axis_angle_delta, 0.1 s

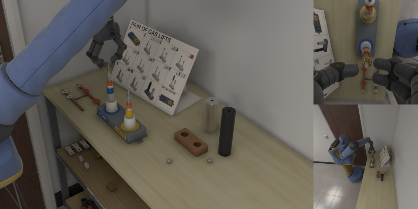R 620 -18 261, -1 1 -100, -100 5 1, 23, tips 0 -23 159, 15 22 160, -15 22 160. Base. Camera -178 -1323 1114, 51 64 -57, 78 -62 0

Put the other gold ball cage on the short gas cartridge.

position: -0.1 1.8 0.2; rotation: -0.61 0.79 0.04 0.2; gripper: 2.2; thumb: 0.0 0.0 0.0; index: 0.0 0.0 0.0; middle: 0.0 0.0 0.0
base: 0.0 0.0 0.0
